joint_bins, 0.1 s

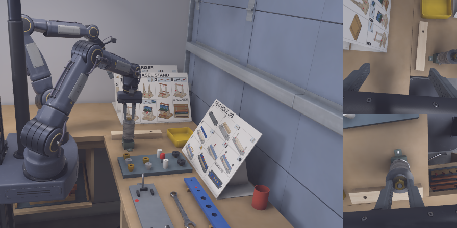R joints -55 54 -12 72 -4 69 137, 415 157 159, 0 0 -100, -100 0 0, 25. L joints 21 -20 2 108 -10 62 -19, 341 374 314, 42 1 -91, 3 -100 0, 110. Torso joints 557. Base. Camera 181 -1379 747, 26 90 -34, 97 -25 7

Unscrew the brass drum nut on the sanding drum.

128 128 128 128 128 128 128 0 128 128 128 128 128 128 128 255 128 128 128 128
